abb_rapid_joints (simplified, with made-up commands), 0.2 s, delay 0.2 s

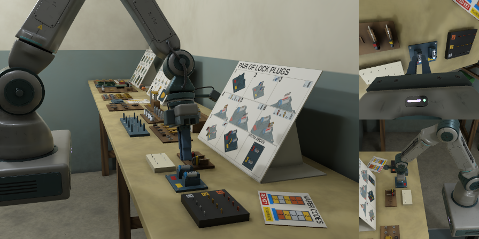R joints -10 25 -27 126 -13 28 -3, 447 -153 57, 0 -30 -95, 1 -95 30, 12. Torso joints 503. Camera 205 -948 331, 27 94 -22, 96 -27 0
MoveAbsJ [-10.4,24.8,-26.7,126.0,-12.7,27.9,-3.2], v10, fine, tool0;
g_MoveTo 11.8;
Set_torso [502.9];

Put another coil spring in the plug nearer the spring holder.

MoveAbsJ [-9.3,17.7,-21.2,132.9,-6.4,29.0,-5.9], v300, fine, tool0;
